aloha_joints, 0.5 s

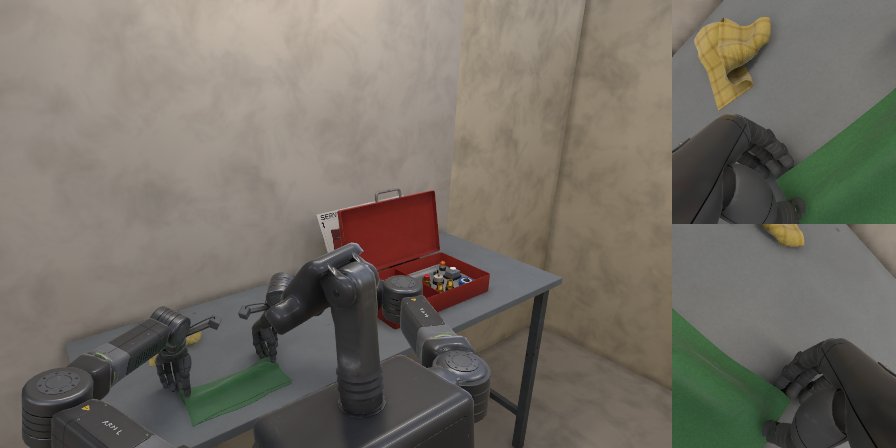R joints 96 27 -88 79 73 -74 47, 602 -100 22, -25 -1 -97, 96 13 -25, 33, tips 15 24 125, 21 74 126, 4 72 126, -13 70 123, -29 74 110. L joints 106 30 -103 82 82 -65 49, 601 126 22, -24 0 -97, -96 11 24, 32, tips 15 -24 124, 21 -70 126, 4 -71 126, -13 -72 123, -28 -74 110. Torso joints 205. Base. Camera -381 319 782, 79 -52 -34, -55 -83 -1
[1.844, 0.523, -1.798, 1.423, 1.428, -1.138, 0.859, 0.33, 0.015, -0.024, 0.124, 0.021, -0.070, 0.126, 0.004, -0.071, 0.126, -0.013, -0.072, 0.123, -0.028, -0.074, 0.110, 1.683, 0.470, -1.540, 1.386, 1.276, -1.298, 0.827, 0.35, 0.015, 0.024, 0.125, 0.021, 0.074, 0.126, 0.004, 0.072, 0.126, -0.013, 0.070, 0.123, -0.029, 0.074, 0.110, 0.205, 0.000, 0.000, 0.000]

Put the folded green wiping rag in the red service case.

[1.851, 0.490, -1.812, 1.349, 1.465, -1.124, 0.810, 0.46, 0.015, -0.017, 0.124, 0.021, -0.077, 0.126, 0.004, -0.076, 0.125, -0.012, -0.077, 0.122, -0.027, -0.079, 0.110, 1.684, 0.438, -1.532, 1.309, 1.287, -1.293, 0.780, 0.46, 0.015, 0.017, 0.124, 0.021, 0.077, 0.125, 0.004, 0.076, 0.126, -0.012, 0.076, 0.121, -0.027, 0.079, 0.110, 0.206, 0.000, 0.000, 0.000]
